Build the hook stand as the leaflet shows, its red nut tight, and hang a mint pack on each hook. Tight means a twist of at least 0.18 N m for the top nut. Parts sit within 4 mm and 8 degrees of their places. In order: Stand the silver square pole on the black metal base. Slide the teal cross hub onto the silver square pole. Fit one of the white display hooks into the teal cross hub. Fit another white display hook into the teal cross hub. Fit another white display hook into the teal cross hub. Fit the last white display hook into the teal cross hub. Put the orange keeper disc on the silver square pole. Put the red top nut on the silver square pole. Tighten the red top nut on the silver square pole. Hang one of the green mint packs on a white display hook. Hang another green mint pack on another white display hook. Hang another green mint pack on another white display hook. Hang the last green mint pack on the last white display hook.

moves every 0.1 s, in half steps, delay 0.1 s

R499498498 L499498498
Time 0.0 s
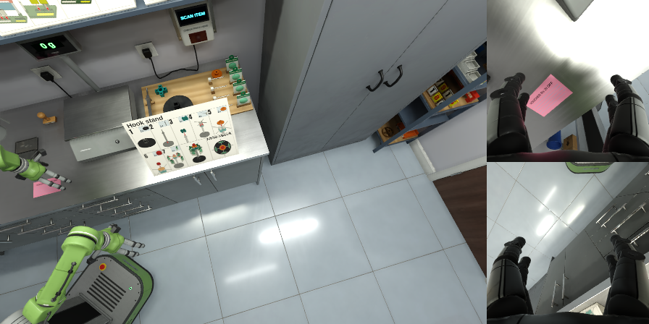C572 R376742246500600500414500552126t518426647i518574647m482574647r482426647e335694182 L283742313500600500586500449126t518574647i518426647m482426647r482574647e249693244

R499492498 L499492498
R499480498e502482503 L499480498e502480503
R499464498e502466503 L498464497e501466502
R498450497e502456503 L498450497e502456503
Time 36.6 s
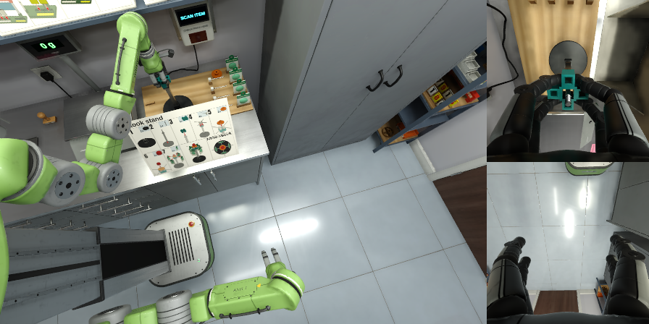C572 R525725220500600500472500596126t518426647i518574647m482574647r482426647e452679200 L411699407501600500527500404011t519514646i518486646m482487646r482514646e391659335

L499526496
L499524496
L499516496
hold
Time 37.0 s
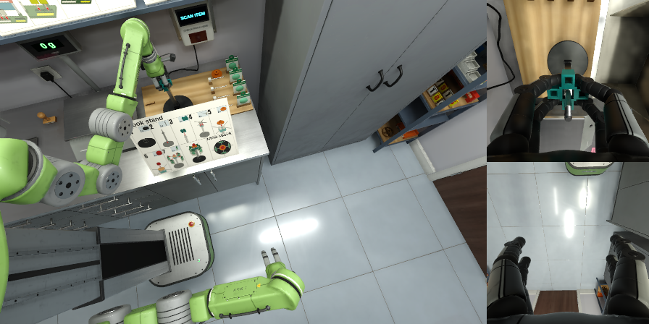C572 R525725220500600500472500596126t518426647i518574647m482574647r482426647e452679200 L411705407501600500527500404011t519514646i518486646m482487646r482514646e390663335

hold
Lt500486494i500520491m500519492r500480491
Lt500500499i500501500m500501500r500499500
Lt500501500i500499500m500499500r500501500
Lt500501500i500499500m500499500r500501500
Lt500501500i500498500m500499500r500501500
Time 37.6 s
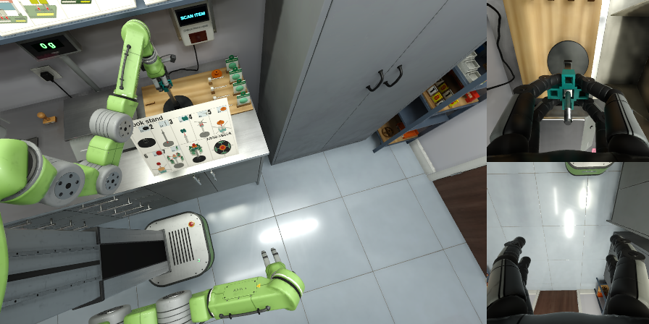C572 R525725220500600500472500596126t518426647i518574647m482574647r482426647e452679200 L411705407501600500527500404015t519516646i518485646m482485646r482516646e390664335

Lt500502500i500498500m500498500r500502500
Lt500506500i500495500m500494500r500505500
Lt499507500i500494500m500492500r500506500
Lt499504500m500494500r500504500
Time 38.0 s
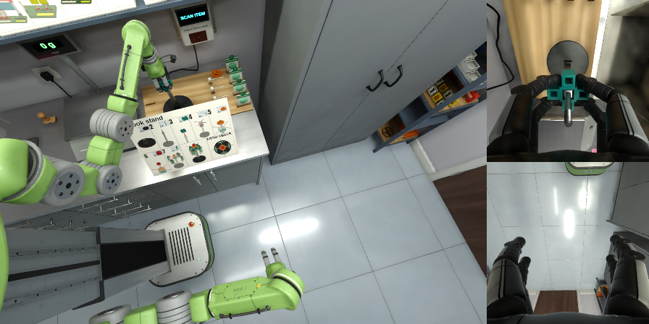C572 R525725220500600500472500596126t518426647i518574647m482574647r482426647e452679200 L411706407501600500527500404022t519520646i518481646m482481646r482519646e390664335

Li500498500m500498500
hold
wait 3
L499480496
L500462498
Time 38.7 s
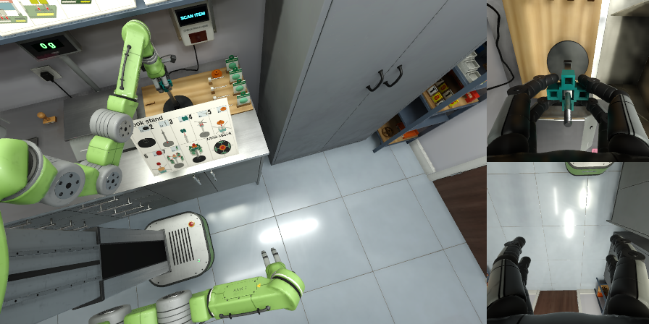C572 R525725220500600500472500596126t518426647i518574647m482574647r482426647e452679200 L411705407501600500527500404028t518522646i518478646m482478646r482522646e390664335

L504450499504500499500
L512450499508500498500
L533464500510500498500
L553480497509500496500
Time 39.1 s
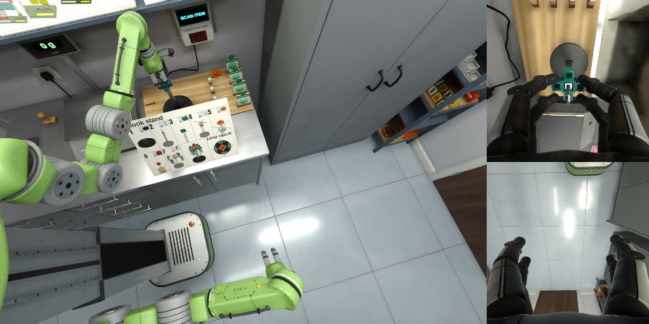C572 R525725220500600500472500596126t518426647i518574647m482574647r482426647e452679200 L412696407502600503527502404028t518522646i518478646m482478646r482522646e391658334

Re502498501 L560488477511500495500e522520480
L557494457513500493500
L542496452511502493500
L525496461
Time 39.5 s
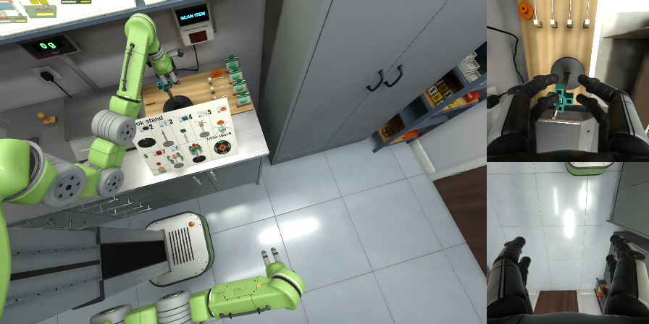C572 R525726220500600500472500596126t518426647i518574647m482574647r482426647e452679200 L425694403506599511527510404028t518522646i518478646m482478646r482522646e395662330

L509498477501500498500
hold
L498500500
hold
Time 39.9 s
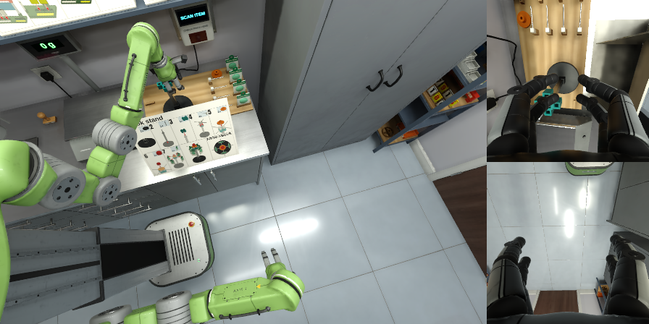C572 R525725219500600500472500596126t518426647i518574647m482574647r482426647e452678200 L428693398508599514527512404028t518522646i518478646m482478646r482522646e395664325

hold
hold
L499496494
L499496494
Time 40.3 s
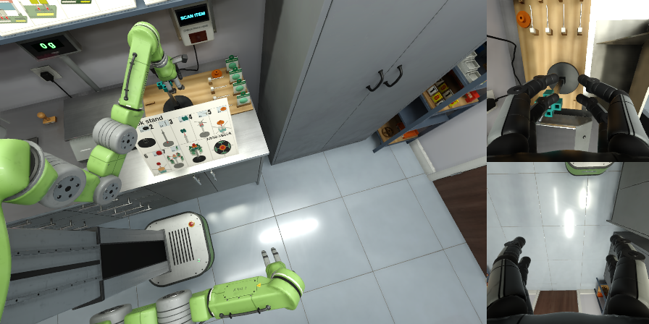C572 R525725220500600500472500596126t518426647i518574647m482574647r482426647e452678200 L428694399508599514527511404028t518522646i518478646m482478646r482522646e395663325

hold
hold
hold
B503499501
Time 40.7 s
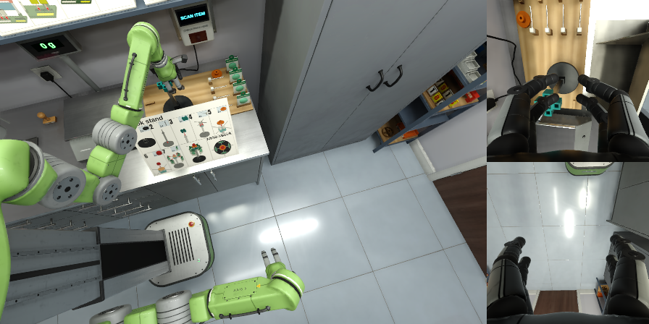C572 R525725220500600500472500596126t518426647i518574647m482574647r482426647e452678200 L428693398508599514527511404028t518522646i518478646m482478646r482522646e395663325

B507497504
B512495507
B517494510
B522492512
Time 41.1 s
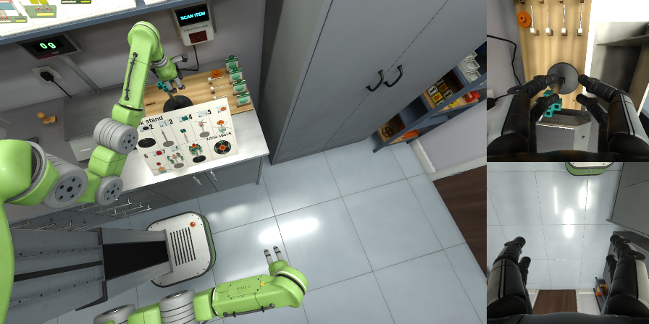C572 R528725221500600500471500596126t518426647i518574647m482574647r482426647e455678201 L429693399508599514528511405028t518522646i518478646m482478646r482522646e397663325

B526490514
B530489517
B535488520
B539486522
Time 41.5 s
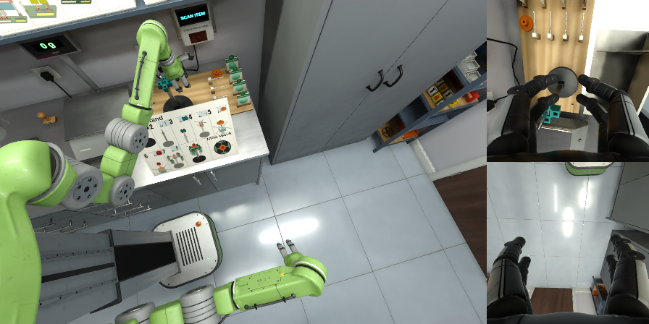C572 R542725228500600500466500594126t518426647i518574647m482574647r482426647e469678204 L435693401507599514533511406028t518522646i518478646m482478646r482522646e405663325

B542485523
B545484525
B548483527
B551482528
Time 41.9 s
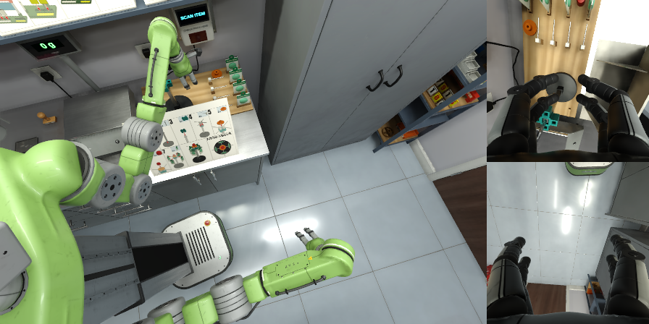C572 R562725240500600500459500591126t518426647i518574647m482574647r482426647e489678210 L442693404506599515540511409028t518522646i518478646m482478646r482522646e417663327

B553482529
B554481530
B555481531
B556481531
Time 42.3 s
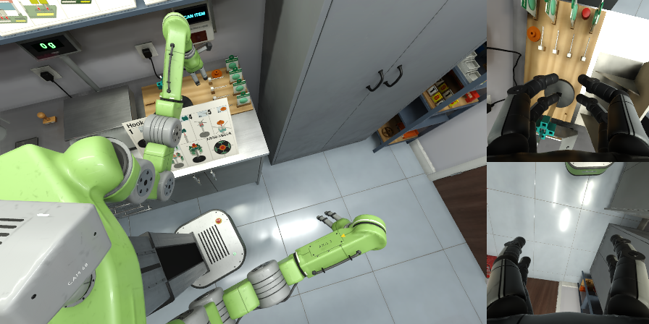C572 R585725257500600500451500587126t518426647i518574647m482574647r482426647e515678220 L451693409504599515548511413028t518522646i518478646m482478646r482522646e433663330

B556481531
B556480531
B555480531
B554481531
